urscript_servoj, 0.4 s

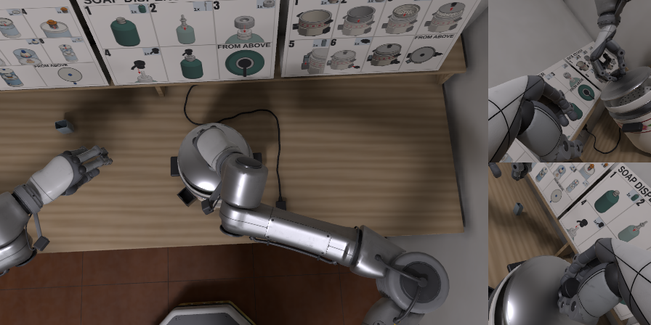R joints 74 57 -70 113 58 -59 46, 692 -118 1046, 7 -3 -100, 84 54 4, 17, tips 16 36 133, 26 67 134, 7 70 134, -11 47 60. L joints 56 69 -65 117 36 -14 44, 675 135 1072, 38 -42 -82, -52 64 -57, 30, tips 15 -28 134, 25 -74 135, 7 -74 135, -11 -44 71. Torso joints 735. Base. Camera 467 -174 2018, 21 -2 -98, -6 -100 0
servoj([1.2997, 0.9934, -1.2280, 1.9640, 1.0171, -1.0282, 0.7978]) # right
rq_move(213) # right
set_thumb([0.016, 0.036, 0.133]) # right
set_index([0.026, 0.067, 0.134]) # right
set_middle([0.007, 0.070, 0.134]) # right
set_ring([-0.011, 0.047, 0.060]) # right
servoj([0.9822, 1.2030, -1.1327, 2.0420, 0.6277, -0.2475, 0.7687]) # left
rq_move(181) # left
set_thumb([0.015, -0.028, 0.134]) # left
set_index([0.025, -0.074, 0.135]) # left
set_middle([0.007, -0.074, 0.135]) # left
set_ring([-0.011, -0.044, 0.071]) # left
set_torso([0.735])
set_base([0.000, 0.000, 0.0000])

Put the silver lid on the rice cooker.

servoj([1.2922, 0.9960, -1.2288, 1.9661, 1.0106, -1.0243, 0.7980]) # right
rq_move(249) # right
set_thumb([0.014, 0.058, 0.125]) # right
set_index([0.024, 0.056, 0.130]) # right
set_middle([0.007, 0.057, 0.129]) # right
set_ring([-0.011, 0.046, 0.060]) # right
set_thumb([0.014, -0.027, 0.134]) # left
set_index([0.025, -0.073, 0.135]) # left
set_middle([0.006, -0.074, 0.135]) # left
set_base([0.000, 0.000, -0.0001])
